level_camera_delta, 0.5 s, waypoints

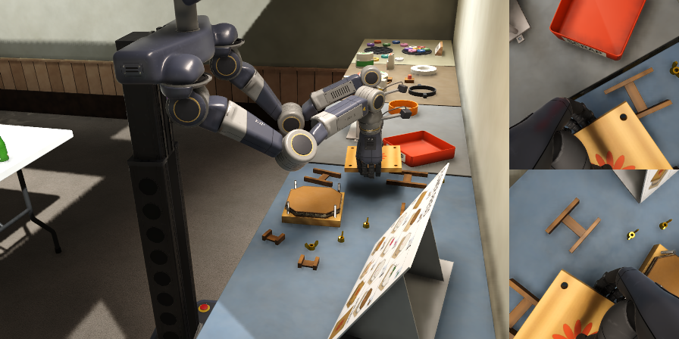R 352 687 1436, 23 72 65, -16 69 -71, 60, tips 15 9 124, 21 84 125, 4 84 125, -12 85 122, -27 87 109. L 381 686 1553, -6 73 -68, -17 -68 -71, 60, tips 15 -9 125, 21 -85 126, 4 -84 125, -12 -85 122, -27 -87 109. Base. Camera 1658, -2 44 90, 100 5 0

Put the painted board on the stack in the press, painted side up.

R500500500500500500501t500500500i500499500m500500500r500499500l500500500 L500500500500500500499t500500500i500502499m500499500r500502499l500500500 B496501498
